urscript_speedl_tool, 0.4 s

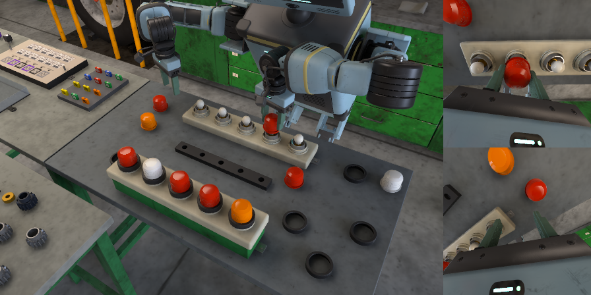R -205 699 1032, 1 100 -1, -56 1 83, 66. L 126 716 845, 0 100 0, -70 0 72, 48. Base. Camera 816, -3 70 72, 100 4 0

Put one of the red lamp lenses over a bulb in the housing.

speedl(in_tool([0.066, 0.129, 0.087, -0.01, 0.01, -0.38]), a=5) # right
rq_move(101) # right
speedl(in_tool([0.000, 0.001, 0.013, 0.00, 0.01, -0.02]), a=5) # left
rq_move(152) # left
set_base([0.000, 0.000, 0.000])
